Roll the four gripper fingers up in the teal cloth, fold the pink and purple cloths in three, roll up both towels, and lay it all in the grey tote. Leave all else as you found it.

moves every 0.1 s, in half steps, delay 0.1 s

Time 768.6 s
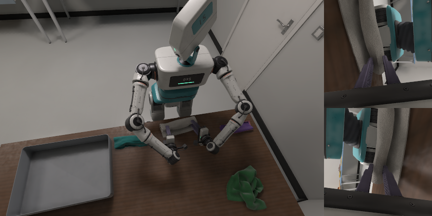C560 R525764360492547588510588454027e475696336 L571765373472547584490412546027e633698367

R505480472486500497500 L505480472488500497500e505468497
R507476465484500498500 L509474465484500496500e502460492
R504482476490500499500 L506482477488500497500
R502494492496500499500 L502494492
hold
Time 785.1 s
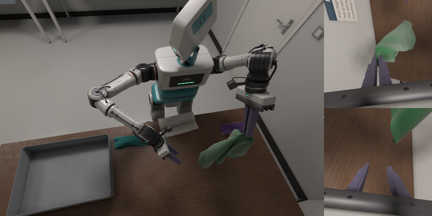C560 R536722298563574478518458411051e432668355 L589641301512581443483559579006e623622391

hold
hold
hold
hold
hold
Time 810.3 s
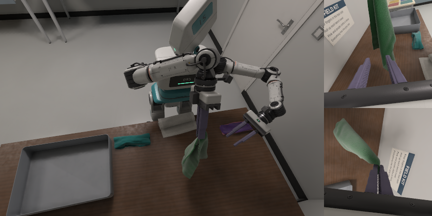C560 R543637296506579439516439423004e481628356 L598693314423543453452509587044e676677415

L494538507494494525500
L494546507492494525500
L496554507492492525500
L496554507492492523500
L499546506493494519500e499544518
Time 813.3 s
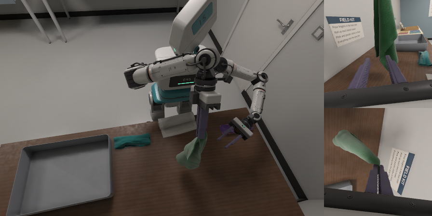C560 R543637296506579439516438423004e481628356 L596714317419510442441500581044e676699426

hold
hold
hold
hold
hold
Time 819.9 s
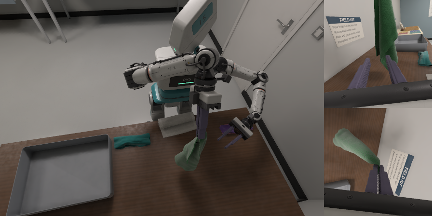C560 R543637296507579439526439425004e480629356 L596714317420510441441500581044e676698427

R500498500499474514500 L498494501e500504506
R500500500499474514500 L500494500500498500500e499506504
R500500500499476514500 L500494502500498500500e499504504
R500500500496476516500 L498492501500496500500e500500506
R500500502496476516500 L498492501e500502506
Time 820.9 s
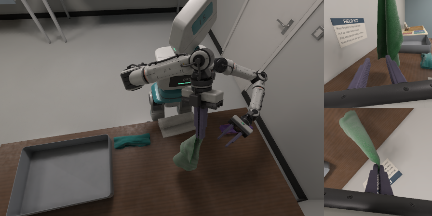C560 R543637296513579440571451450004e477630355 L596710317423511437437500577044e676699429

R500500502496476516500 L498494501500498500500e500502506
R500500502496476516500 L498492501500498500500e500500502
R500500500498478518500 L498492501500498500500e501500504
R500500500498478518500 L500492500500496500500e501500504
R502500500496478517500 L500494500e501500504
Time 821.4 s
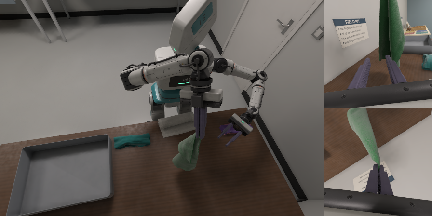C560 R543637296513579440587462469004e477630355 L595708318425511435434500576044e676699430

R500498500496478517500 L498494501500498500500e500500502
R498498500496478517500 L498494501500498500500e500500502
R500500500496478517500 L500494502500498500500e499504504
R500500500496480516500 L500494502500498500497
R500500500496480516500 L498494501500498500500
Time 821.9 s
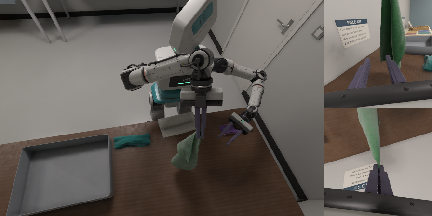C560 R543637296513579440597476490004e477630355 L595706318426511433433500574044e676700431

R500500500498478518500 L498494500498496500500
R500500500498478518500 L498494500
R502500500496478516500 L498494501500498500500
R500500500496478516500 L500494502
R498500500496478516500 L500494500500498500500
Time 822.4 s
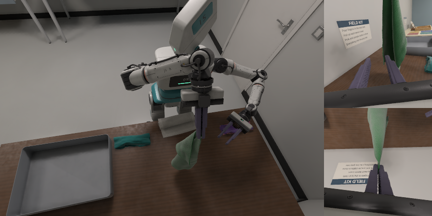C560 R543637296513579440599492511004e477630355 L594705318428511432431500573041e677698432

R500500500496478517500 L498494500
R500500500496478517500 L498496501500498500500
R500500500498478518500 L498496501
R500498500498478518500 L498494501500498500500
R502500500496476517500 L500494500
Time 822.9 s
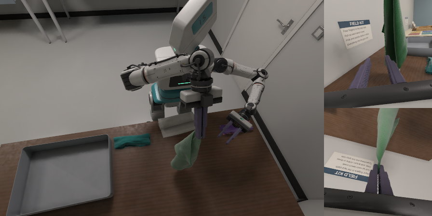C560 R543637296512579440594510532004e478630355 L594703318429510430430500571041e677697432

R500500502496476517500e497496505 L500496500500498500500
R498500500498478518500 L498496500500498500500
R500498500498478518500 L498494501500498500500
R502500500496476517500 L500496502500498500500
R500500500496478516500 L498496501500498500500
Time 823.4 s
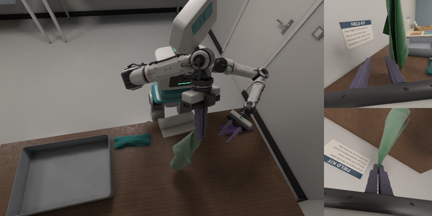C560 R543637296512579440582526551004e478629355 L594702319430510429429500570041e677695432

R498500500498488510500 L498498500
R500500500499496504500
hold
hold
hold
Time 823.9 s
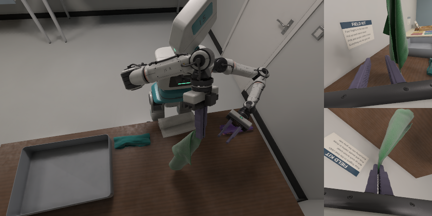C560 R543637296512579440577530556004e478630355 L593702319431511429428500570041e677695432

hold
hold
hold
hold
hold
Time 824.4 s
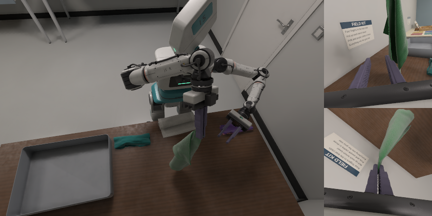C560 R543637296512579440577530555004e478630355 L593702319431511429428500570041e677695432

hold
hold
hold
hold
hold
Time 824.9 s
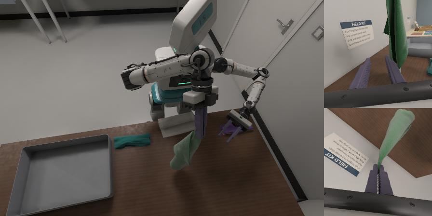C560 R543637296512579440577530555004e478630355 L593702319431510429428500570041e677695432

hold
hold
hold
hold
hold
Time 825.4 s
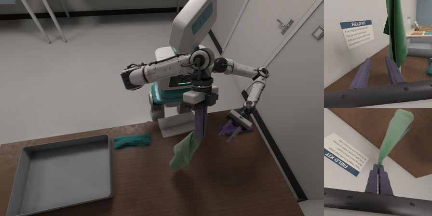C560 R543637296512579440577530555004e478630355 L593702319431510429428500570041e677695432

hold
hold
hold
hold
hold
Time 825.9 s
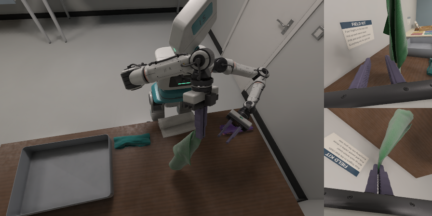C560 R543637296512579440577530555004e478630355 L593702319431510429428500570041e677695432

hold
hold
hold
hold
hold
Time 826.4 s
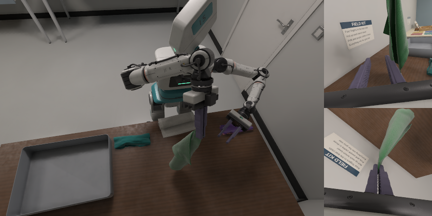C560 R543637296512579440577530555004e478630355 L593702319431511429428500570041e677695432

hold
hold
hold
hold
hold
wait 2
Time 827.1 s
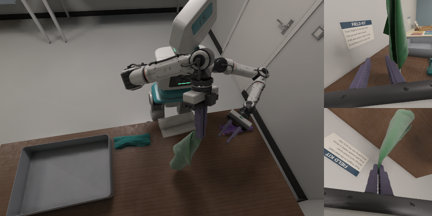C560 R543637296512579440577530555004e478630355 L593702319431510429428500570041e677695432

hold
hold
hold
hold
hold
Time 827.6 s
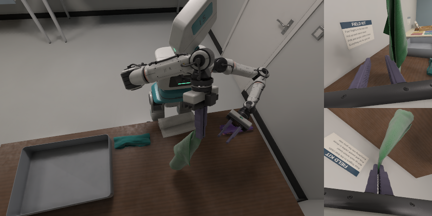C560 R543637296512579440577530555004e478630355 L593702319431510429428500570041e677695432

R500500506500496500500 L500498500500504500500
R501500513500492498500 L500496498500508500500
R500500516500490498500 L499496498500510500500
R502498517502490499500 L499496498500510498500
R502498517502490499500 L499496498500510498500
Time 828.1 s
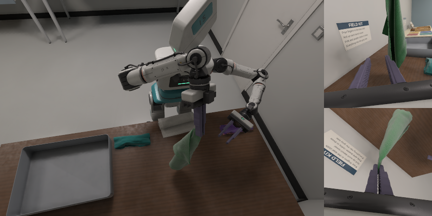C560 R543637300517579441574529561004e475630355 L593701318426511434433500574041e677697430

R502500515500490498500 L499494498500508500500
R502500515500490498500 L498496500500508500500
R500500516502490499500 L500496500500510500500
R502500517502490499500 L500496498500510500500
R502500515502490499500 L499496498500508500500
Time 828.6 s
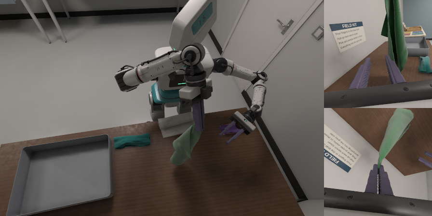C560 R543637304524579444568527568004e471632354 L593700318420511441440500580041e676700427

R502500515500490500500 L499496498500508498500
R502500517500490500500 L499496498500510498500
R502500517502490499500 L500496498502510500500
R502500515502490499500 L500496498502510500500
R500500515500490498500 L499496498500510500500
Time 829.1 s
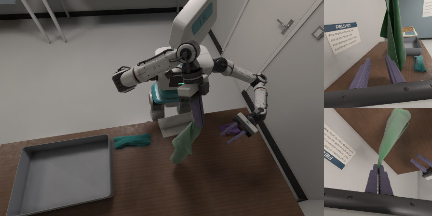C560 R544637308530580447562526574004e468633354 L593699317415512448448500585041e675701422

R500500516500490498500e483500502 L499496498500508500500
R502500517500490498500 L500496498500508500500
R502498517500492498500 L500496500500510498500
R502500515502492499500 L499496498500510498500
R502500515502490499500 L500496498500508500500
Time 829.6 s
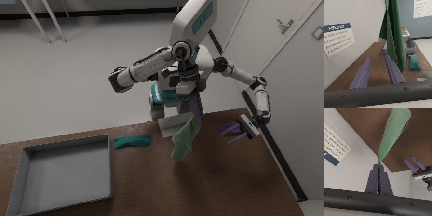C560 R544637313536579450556525579004e465634354 L593698317411513456456500590041e673703417

R502500517502490499500 L500496498500508500500
R502500517500490498500 L500496498500510500500
R500500516500490498500 L500496498500510500500
R500500516502490499500 L499496498500510500500
R502500517502490500500 L499496498500508498500e496494483
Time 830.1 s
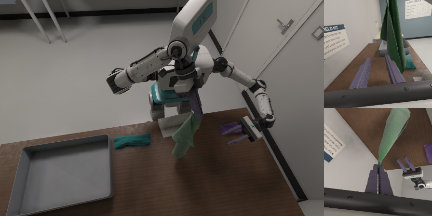C560 R545637317542579455548523585004e462635353 L593697316408513464464500593041e671704412

R502500517500490500500 L500496500500508498500e496492483
R502500517500490498500 L502496500500510500500e495496480
R500500515500492498500 L499496498500510500500e493500480
R500500508500494498500 L499498498e495500488
Le499500498
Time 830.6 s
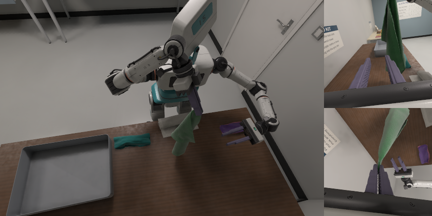C560 R545637321546579459542522588004e461637353 L593696316405514471471500596041e670703407

hold
hold
hold
hold
hold
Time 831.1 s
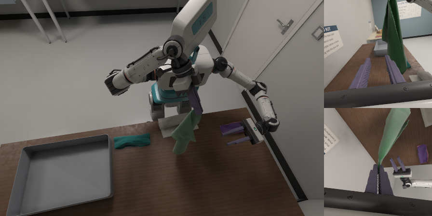C560 R545637321546579459541522588004e461637353 L593696316405514471471500596041e670703407

hold
hold
hold
hold
hold
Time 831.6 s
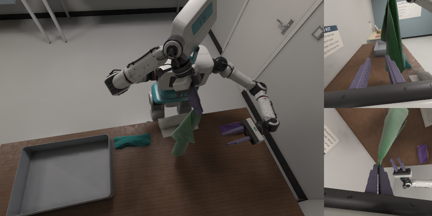C560 R545637321546579459541522588004e461637353 L593696316405514471471500596041e670703407

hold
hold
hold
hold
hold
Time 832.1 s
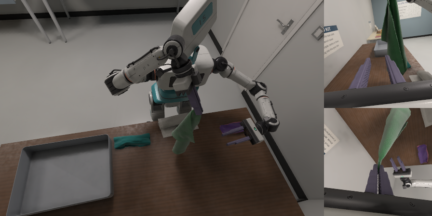C560 R545637321546579459541522588004e461637353 L593696316405514471471500596041e670703407

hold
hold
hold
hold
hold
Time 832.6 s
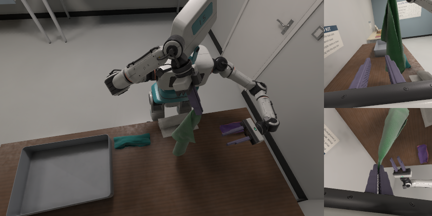C560 R545637321546579459541522588004e461637353 L593696316405514471471500596041e670703407

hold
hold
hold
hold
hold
